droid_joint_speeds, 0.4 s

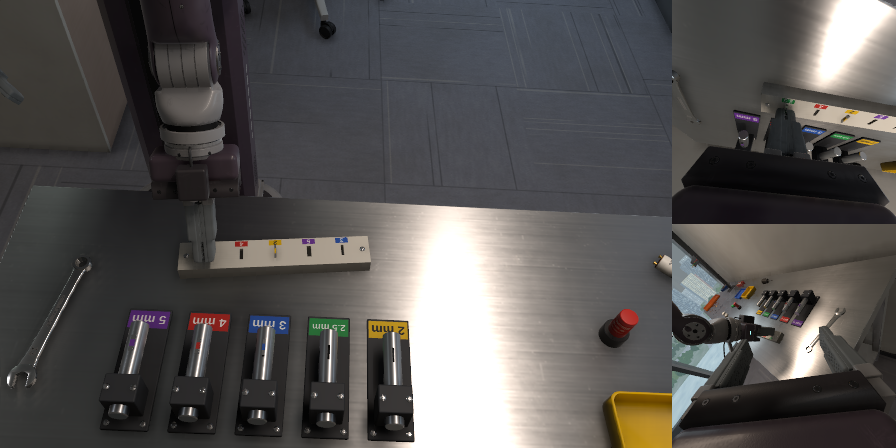R joints 20 1 83 98 -74 -68 -158, 358 -84 984, 53 76 -39, 65 -65 -38, 94. L joints -13 16 80 84 20 -30 -1, 401 146 840, 50 6 -86, -10 99 0, 2. Torso joints 779. Camera 803 285 1443, -60 3 -80, -2 100 5

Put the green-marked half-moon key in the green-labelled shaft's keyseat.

[0.00, 0.00, 0.00, 0.00, 0.00, 0.00, 0.00, 0.00, 0.27, -0.19, -0.11, 0.10, -0.24, 0.19, -0.09, 1.00, 0.000]
